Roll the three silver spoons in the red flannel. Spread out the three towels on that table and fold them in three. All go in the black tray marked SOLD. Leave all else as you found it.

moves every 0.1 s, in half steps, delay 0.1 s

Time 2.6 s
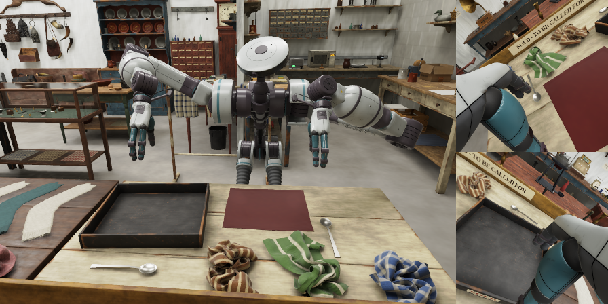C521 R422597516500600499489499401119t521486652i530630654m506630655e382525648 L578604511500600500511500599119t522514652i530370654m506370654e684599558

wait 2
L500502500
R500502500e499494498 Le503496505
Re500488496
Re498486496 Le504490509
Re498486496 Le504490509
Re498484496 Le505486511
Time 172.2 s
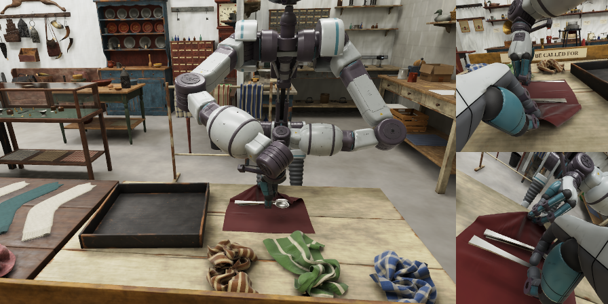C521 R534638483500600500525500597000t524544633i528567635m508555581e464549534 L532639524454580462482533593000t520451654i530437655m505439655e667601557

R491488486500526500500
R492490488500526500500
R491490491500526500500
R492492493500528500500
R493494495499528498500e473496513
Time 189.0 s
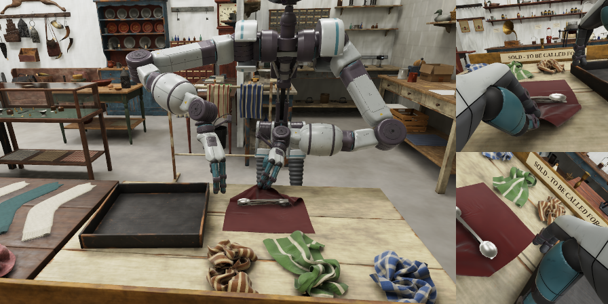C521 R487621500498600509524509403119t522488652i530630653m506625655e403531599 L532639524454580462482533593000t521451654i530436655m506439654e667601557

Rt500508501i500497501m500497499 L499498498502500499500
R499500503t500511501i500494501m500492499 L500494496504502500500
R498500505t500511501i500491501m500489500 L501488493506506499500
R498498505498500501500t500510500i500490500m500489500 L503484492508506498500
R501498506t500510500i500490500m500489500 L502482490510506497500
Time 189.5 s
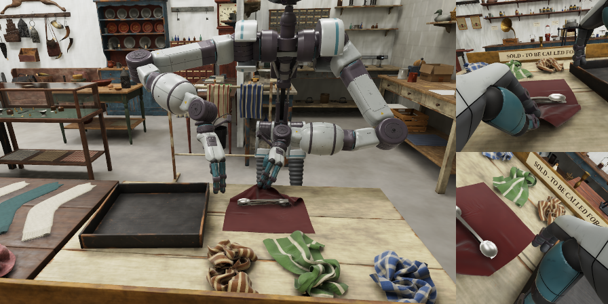C521 R487621501498600509524509403106t521497653i530624655m506623654e403531599 L532638524453581465484531594000t521451654i530436655m506439654e668599556

R500500509497500499500t500511500i500489500m500489500 L502482490510508497500
R497500508t500511500i500489500m500489500 L501482488510510497500e514470478
R497498508t500511500i500489500m500489500 L501480488511508499500e513468476
R500498509497500499500t500511500i500489500m500489500 L501480488513508498500
R499500512t500510500i500489500m500489500 L501484488512508497500
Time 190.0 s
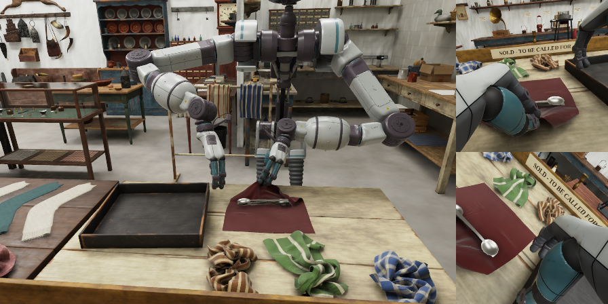C521 R487621503498600507524507403073t521512653i530607655m506605654e402531602 L532633521453585476491522597000t521451654i530436655m506439654e671593551

R498500510497500499500t500509500i500489500m500489500 L500486487510508497500
R498498510t500508500i500489500m500490500 L502488486510508497500
R499500512t500502500i500495500m500495500 L502490486511506499500
R498498510497500499500t500502500i500495500m500496500 L501488484511506499500
R498498510t500503500 L501492484512508497500
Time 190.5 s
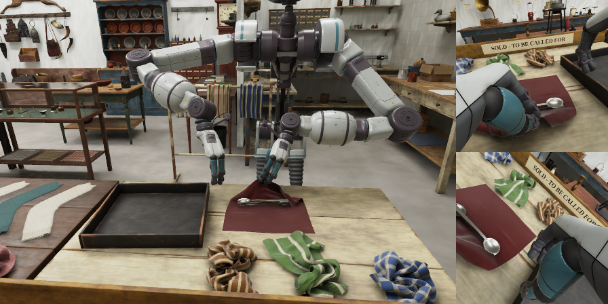C521 R487621506499600505524505403045t521525653i530591655m506590654e401530605 L532630518453588488498513599000t521451654i530436655m505439654e673587546

R498498510497500499500t500502500m500499500 L500490482512508497500
R498500510497500499500t500499500 L501490479512506497500e504470476
R498500510t500501500 L502492481512506497500e502470477
R499498507 L502492481512506497500e504472480
R499498507497500499500 L500492482510506497500e503476483
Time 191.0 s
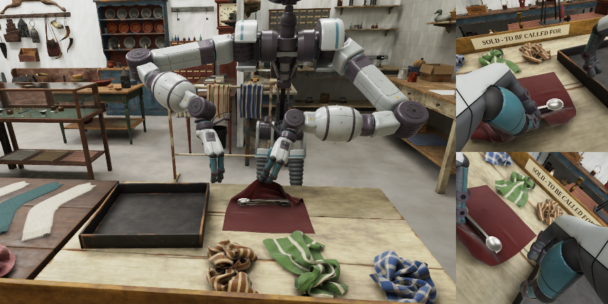C521 R486620508500600502524502403042t521526653i530588655m506588654e400530608 L533628514456590501505502600000t521451654i530436655m505439654e674579540

R499500507 L501494484510506497500
R497500508 L499494485508504498500
R499498507 L500494487508504498500
R501500506497500499500 L501496488506504499500
R500500504 L500494491504502500500
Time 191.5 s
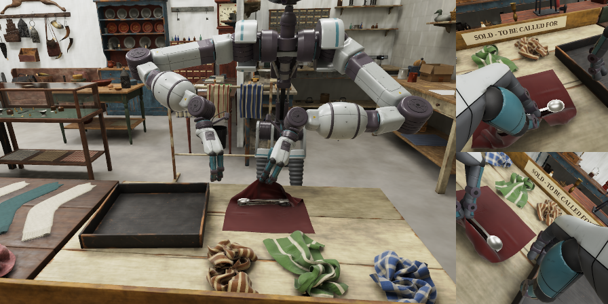C521 R486620510500600501524501403041t521527653i530588655m506589654e400530611 L533626510458590511510493599000t521451654i530436655m505439654e674574537

R499500503500500500500
hold
hold
hold
R501498502500498500500 L500502491505504497500
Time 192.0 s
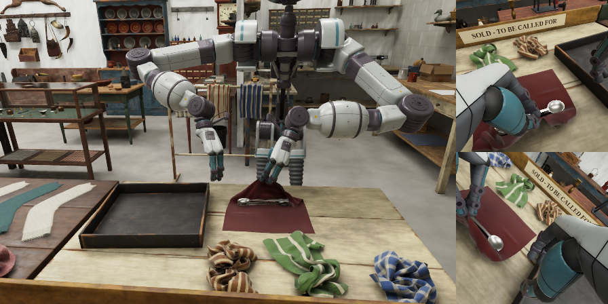C521 R486620511500600500524500403041t521527653i530588655m506589654e400530612 L533626509458590513510491599000t521451654i530436655m505439655e674573536

R500498504 L499504485511506495500
R498500505500496500500 L497502479513506496500
R496502506500494500500 L496504478515506495500
R497498508500494500500 L497504475517508494500e486472476
R498498510500494500500 L496504473519508493500e483470475
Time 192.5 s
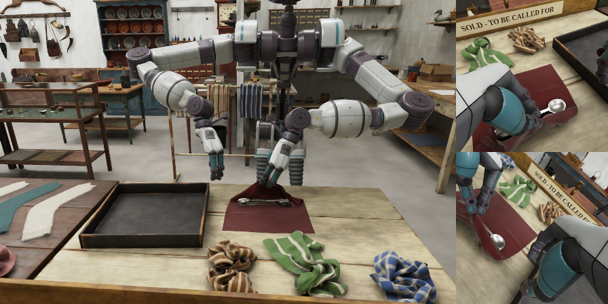C521 R486620512500600500528500404041t521527653i530588655m506589654e399529613 L532627505463590525515479597000t521451654i530436655m505439655e672569533

R498500510500492500500 L496506473519508493500e480474477
R496500511500492500500 L496506473519508493500
R495500509500492500500 L497506475518506496500
R496498511500492500500 L498504477518506496500
R497498512502492499500 L498510479517506494500
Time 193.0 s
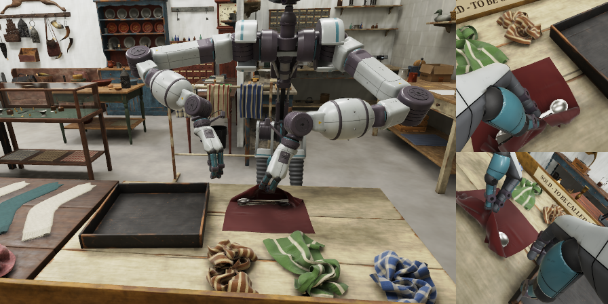C521 R485620515500600500535500406041t521527653i530588655m506589654e399528616 L531628499470586543520462590000t520451654i530436655m505439655e667563527

R496498511502492499500 L497510479515506495500
R498500510500494500500 L496512482515506495500
R498498510500494500500 L498514481517506494500
R496498511500492500500 L497518479517506494500
R496498511500492500500 L495518480517506494500
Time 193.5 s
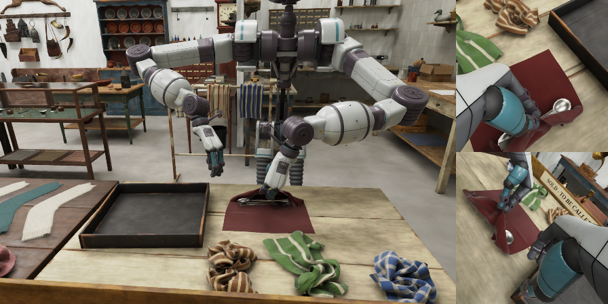C521 R484619518500600500541500409041t521527653i530588655m506589654e398526619 L531631494478579557523447582000t520451654i530436655m505439655e660562523

R498500510500494500500 L498518481515504495500
R499498507499494498500 L497516484513504496500e470496488
R499498507499494498500 L497518486513504494500
R497498508500494500500 L497514486511504495500
R496500506 L499512489510502497500
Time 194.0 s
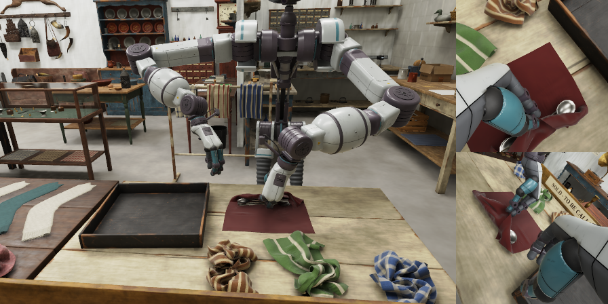C521 R484619520500600500546500411041t521527653i530588655m506589654e397525621 L530636490485571569523435572000t520451654i530436655m505439655e650562520

R498500505502496499500 L498508492508502498500
L500506496
R500500500
L500500500
hold
R502500499
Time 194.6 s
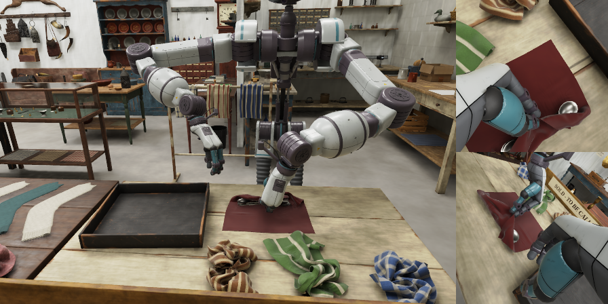C521 R483619521500600501548500413041t521527653i530588655m506589654e397525622 L530637489486568572523431569000t520451654i530436655m505439655e646563519

R508502498500492500500
R515504499500482500500
R521506497500476500500
R524508495500472500500
R529508495500470500500
